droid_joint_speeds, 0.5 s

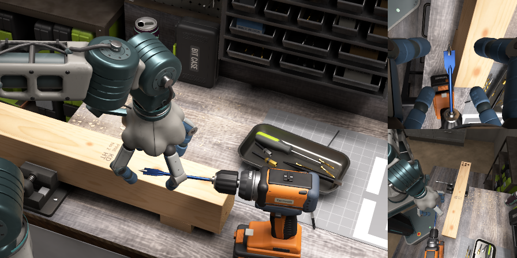R joints 3 102 -10 116 -31 68 3, 237 -300 242, 17 -10 -98, 18 -98 13, 79, tips 0 -49 157, 49 0 157, 0 49 157, -49 0 157. Torso joints 581. Camera -509 -4 1062, 66 -33 -68, -41 -91 3

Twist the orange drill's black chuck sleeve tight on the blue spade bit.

[-0.08, -0.20, -0.09, -0.06, 0.56, -0.24, 0.52, 0.51, 0.000, 0.000, 0.000, 0.000, 0.000, 0.000, 0.000, 0.000, 0.000, 0.000, 0.000, 0.000, 0.000]
